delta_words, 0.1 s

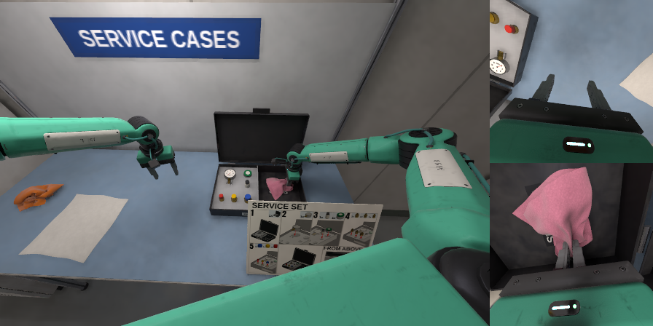R 229 689 519, 1 100 0, 3 0 100, 7. L -314 499 422, 0 100 1, -96 0 -28, 65. Base. Head -14 46. Camera 721, 0 72 69, 100 0 0

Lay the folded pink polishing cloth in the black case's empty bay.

R right 2 down 2 tipaway 0 close 3 L right 0 B500500500
